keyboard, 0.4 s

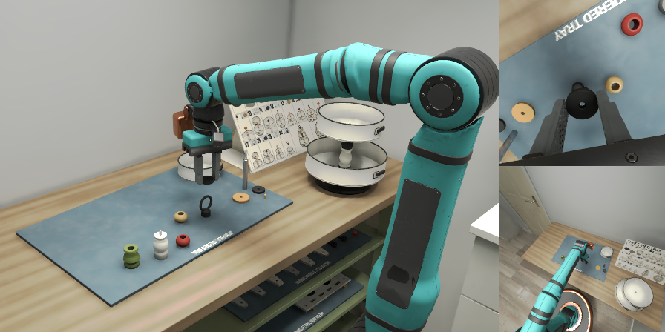R -78 610 1197, -1 100 -1, -84 -1 -54, 34. Camera 1497, 2 43 90, 100 -4 0

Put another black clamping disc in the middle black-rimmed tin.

> d73 r35 w54 q7 x33
